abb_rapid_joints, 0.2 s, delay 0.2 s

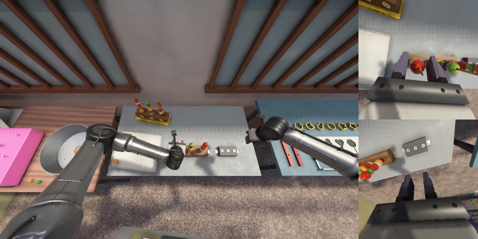R joints 69 66 -94 111 73 -71 48, 436 -354 318, 0 0 -100, 0 -100 0, 24. L joints 55 21 -109 110 9 -85 -72, 405 35 221, 63 1 -78, 1 -100 0, 44. Torso joints 553. Base. Head 6 64. Camera 221 6 941, 43 4 -90, 10 -99 0
T_ROB_R: MoveAbsJ [69.0,65.6,-94.3,110.8,72.9,-71.5,48.3], vmax, fine, tool0;
T_ROB_R: g_MoveTo 24.2;
T_ROB_L: MoveAbsJ [55.5,21.3,-109.2,110.3,9.1,-85.3,-72.0], vmax, fine, tool0;
T_ROB_L: g_MoveTo 43.6;
Set_torso [553.0];
Set_base [0.0,0.0,0.0];
Set_head [5.8,64.3];

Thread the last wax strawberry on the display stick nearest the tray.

T_ROB_R: MoveAbsJ [69.0,65.7,-94.3,110.8,72.9,-71.5,48.3], vmax, fine, tool0;
T_ROB_L: MoveAbsJ [55.0,21.2,-109.4,111.6,8.5,-86.7,-71.5], vmax, fine, tool0;
T_ROB_L: g_MoveTo 59.5;
Set_base [0.0,-0.1,0.0];
Set_head [5.9,64.3];
